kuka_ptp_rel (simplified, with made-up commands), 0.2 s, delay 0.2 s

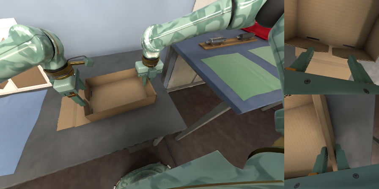R joints 134 31 -123 105 129 -74 81, 541 -141 40, 0 7 -100, 4 -100 -7, 19. L joints 103 37 -78 107 131 -124 25, 529 151 71, 0 0 -100, -100 -3 0, 78. Torso joints 140. Base. Head -17 54. Camera 233 -22 399, 56 -17 -81, -29 -96 0

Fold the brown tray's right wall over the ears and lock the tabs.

R: PTP_REL {A1 -0.27, A2 0.25, A3 0.23, A4 -0.27, A5 0.33, A6 0.12, A7 -0.49}
R: GRIP(10.6)
L: GRIP(79.6)
